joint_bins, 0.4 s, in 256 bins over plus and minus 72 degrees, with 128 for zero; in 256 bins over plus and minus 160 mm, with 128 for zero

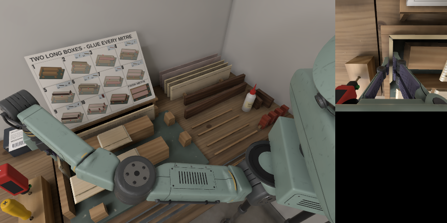R joints -28 105 82 44 86 105 28, 894 62 106, 2 1 -100, -71 -71 -2, 6. Torso joints 599. Base. Camera 414 300 693, 19 -67 -71, -96 -27 -1

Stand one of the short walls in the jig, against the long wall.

130 128 129 125 128 128 129 0 128 128 128 128
